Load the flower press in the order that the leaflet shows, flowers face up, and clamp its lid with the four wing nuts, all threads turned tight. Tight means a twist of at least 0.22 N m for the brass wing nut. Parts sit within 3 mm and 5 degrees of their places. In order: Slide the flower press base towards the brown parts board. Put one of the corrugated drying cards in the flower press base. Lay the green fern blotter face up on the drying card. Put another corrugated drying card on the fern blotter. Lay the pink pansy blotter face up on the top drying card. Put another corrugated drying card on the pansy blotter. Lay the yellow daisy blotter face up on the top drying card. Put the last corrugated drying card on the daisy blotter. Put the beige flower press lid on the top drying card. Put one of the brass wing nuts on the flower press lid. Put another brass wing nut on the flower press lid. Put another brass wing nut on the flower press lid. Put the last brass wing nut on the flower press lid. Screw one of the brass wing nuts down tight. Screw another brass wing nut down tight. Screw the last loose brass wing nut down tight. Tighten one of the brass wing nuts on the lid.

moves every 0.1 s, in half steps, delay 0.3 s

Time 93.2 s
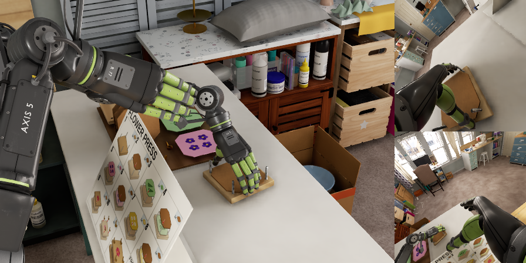C533 R485598441527562573590511458096t515488623i521606624m504606625r487607622l472604602e432617363 L520710521503600502448500585096t515527614i521379615m504379616r487378613l472385594e436660564

L496430518500492500500
L494438534500484500500l500498498
L491460554498476501500e484490546
L490480569498470501500
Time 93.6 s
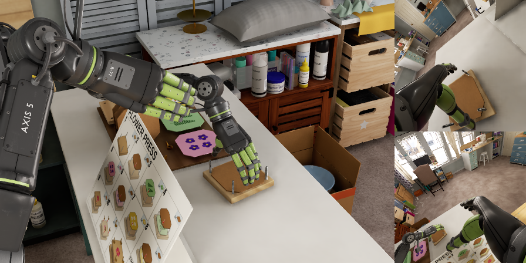C533 R485598441527562573590511458096t515488623i521606624m504606625r487607622l472604602e432617363 L520700522503600502447500585096t515527614i521379615m504379616r487378613l472384594e436657568

L487492580498464501500
L488496584497462499500
L488498584499462498500
L488498582500464500500
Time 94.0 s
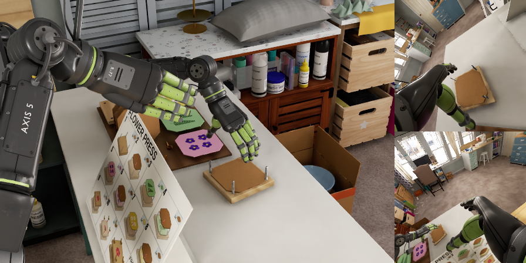C533 R485598441527562573590511458096t515488623i521606624m504606625r487607622l472604602e432617363 L518692537503600502429500570096t515527614i521379615m504379616r487378613l472384593e431656578

L486498583498464501500
L483498582497462499500
L476498578499462498500
L466496575500464500500
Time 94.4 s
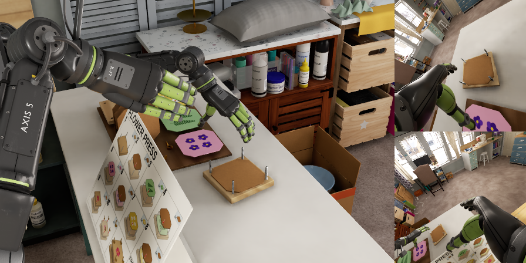C533 R485598441527562573590511458096t515488623i521606624m504606625r487607622l472604602e432617362 L516692555502600501412501547096t515527614i521379615m504379616r487378613l472384593e423658587

L457498572500464500500
L449498568500462500500
L444498565498462501500
L444498565498464501500
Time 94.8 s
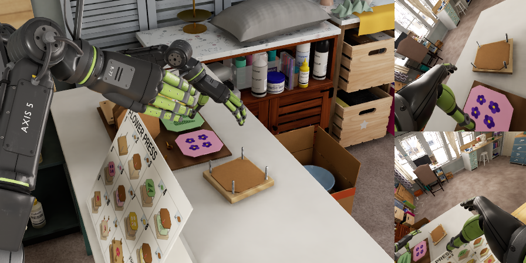C533 R485598441527562573590511458096t515488623i521606624m504606625r487607622l472604602e432617362 L511692569502600501403502524096t515527614i521379615m504379616r487378613l472384593e412658595

L444498565498464501500
L446500565500464500500
L448506560500466500500
L453512554500468500500
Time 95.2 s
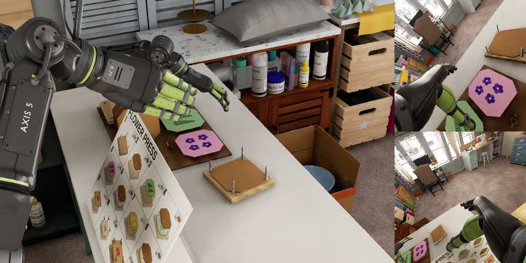C533 R485598441527562573590511458096t515488623i521606624m504606625r487607622l472604602e432617363 L499692584502600501400502496096t515527614i521379615m504379616r487378613l472384593e399658602

L464522542500476500500
L474532530500484500500
L486532515500492500500
L493524504
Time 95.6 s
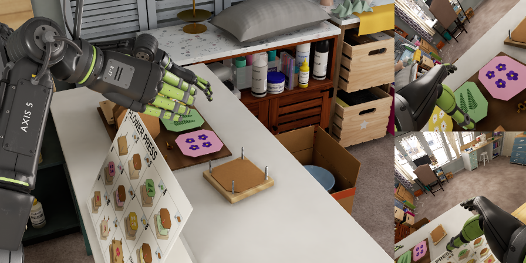C533 R485598442527562573590511458096t515488623i521606624m504606625r487607622l472604602e432617363 L488695597502600501405502469096t515527614i521379615m504379616r487378613l472384593e389657606

L497514499
hold
hold
hold
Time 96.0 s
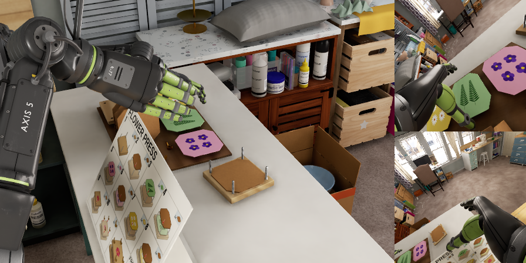C533 R485598442527563573590511458096t515488623i521606624m504606625r487607622l472604602e432617363 L486701599502600501406502466096t515527614i521379615m504379616r487378613l472384593e387658606

hold
hold
L499496498
hold
L499498498
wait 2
L498504501500498500500
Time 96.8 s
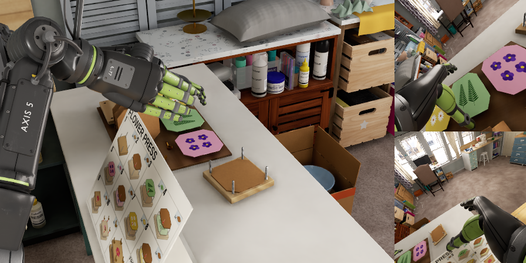C533 R485598442527562573590511458096t515488623i521606624m504606625r487607622l472604602e432617363 L487701599502600501406502466096t515527614i521379615m504379616r487378613l472384593e387658606

L500512500
L501524502
L501534502500498500500
L501538502
L501538502
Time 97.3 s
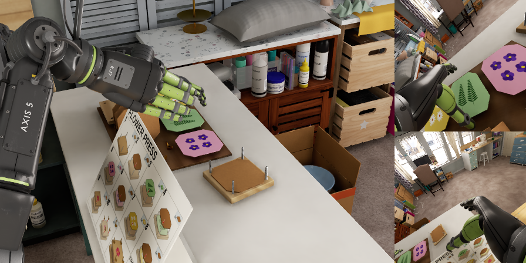C533 R485598442527562573590511458096t515488623i521606624m504606625r487607622l472604602e432617363 L487703599502600501406502465096t515527614i521379615m504379616r487378613l472384593e387660605

L501530502
L498520501
L497510499
L497506499
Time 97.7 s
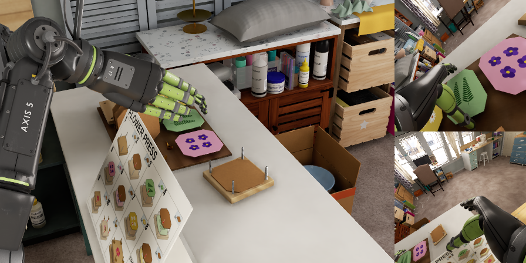C533 R485598442527563573590511458096t515488623i521606624m504606625r487607622l472604602e432617363 L487712600501600501407502464096t515527614i521379615m504379616r487378613l472384593e388663603

hold
hold
L500498500
hold
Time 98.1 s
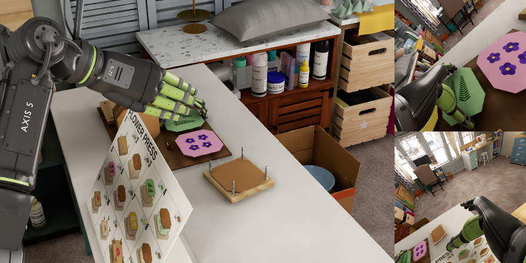C533 R485598442527562573590511458096t515488623i521606624m504606625r487607622l472604602e432617363 L487714600502600501407502464096t515527614i521379615m504379616r487378613l472384593e387664602

hold
Lt500496503i500508505m500506504r500506504l500505504
Lt500494503
Li500508505m500506504r500506504l500505504
Lt500498501i500503501m500501500r500507504l499502502
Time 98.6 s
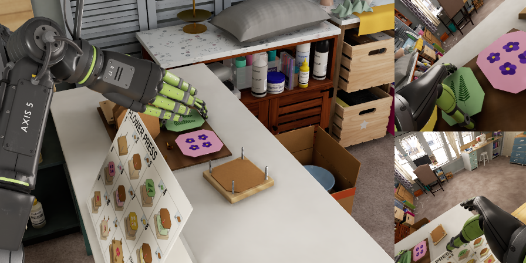C533 R485598442527562573590511458096t515488623i521606624m504606625r487607622l472604602e432617363 L488714600502600501407502464096t515526616i521382618m504382619r487381615l473388597e388664602

Lt500496501i500505501
Li500505501r500501500
Lt500497501i500504502m500501500r500501500
hold
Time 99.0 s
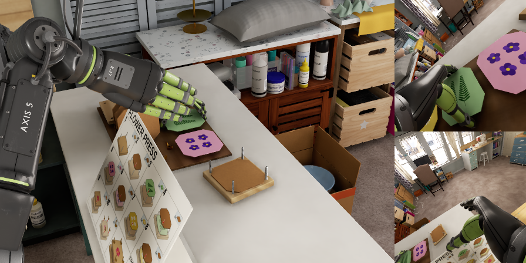C533 R485598441527562573590511458096t515488623i521606624m504606625r487607622l472604602e432617363 L488714600502600501407502464096t515523617i521384618m504384619r487386618l472392600e388664602

Lt498499500
hold
L498496501
L498488501
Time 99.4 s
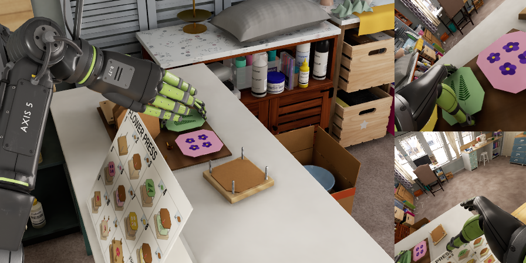C533 R485598441527562573590511458096t515488623i521606624m504606625r487607622l472604602e432617363 L488714600502600501407502464096t516522617i521383618m505384619r487385617l472392600e388664602

L497474499
L501456496500502500500e504480513
L506442492500504500500
L515440482500510500500
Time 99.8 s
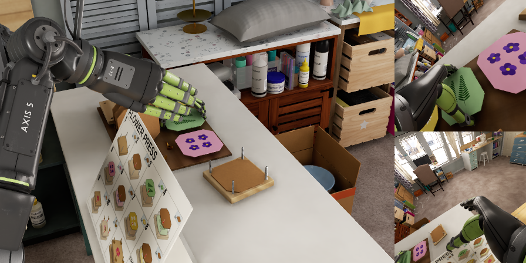C533 R485598442527563573590511458096t515488623i521606624m504606625r487607622l472604602e432617363 L487711599502600501407502464096t515522617i521384618m504384619r487385617l472392600e387663603

L525450468498520501500
L537468454498528501500
L547482446500532500500
L552490440500534500500
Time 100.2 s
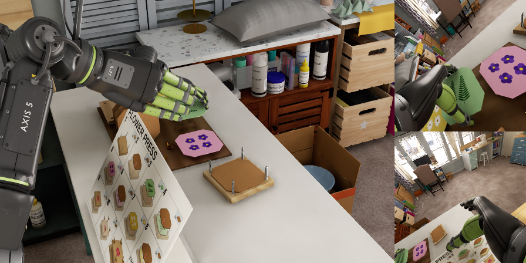C533 R485598442527562573590511458096t515488623i521606624m504606625r487607622l472604602e432617363 L491701596501600500404502472096t515522617i521384618m504384619r487385617l472392600e391659604

L553490440500536500500
L553492440500536500500
L552492440500536500500
L550492441500536500500
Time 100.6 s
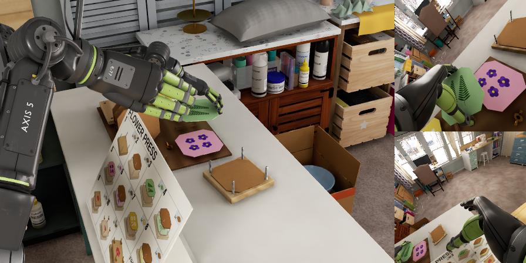C533 R485598441527563573590511458096t515488623i521606624m504606625r487607622l472604602e432617363 L503698582501600500400501501096t515522617i521384618m504384619r487385617l472392600e403660599

L547492440500536500500
L540492436500536500500
L533492434499536498500
L523492431499536498500
